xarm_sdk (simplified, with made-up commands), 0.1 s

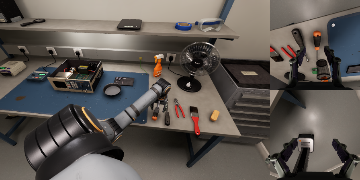R 640 -216 1015, 0 0 -100, 0 -100 0, 106. L 523 351 961, 14 9 -99, -55 84 0, 62. Camera 106 66 1592, 45 56 -69, 78 -62 0
right.set_servo_cartesian([640.3, -215.7, 1015.4, 180.0, 0.1, 0.0])
right.set_gripper_position(850)
left.set_servo_cartesian([522.9, 350.8, 960.5, -179.9, 9.4, -146.8])
left.set_gripper_position(497)

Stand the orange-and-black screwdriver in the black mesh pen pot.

right.set_servo_cartesian([641.1, -216.1, 1014.9, 180.0, 0.1, 0.0])
left.set_servo_cartesian([521.3, 352.7, 956.5, -179.7, 9.9, -145.3])
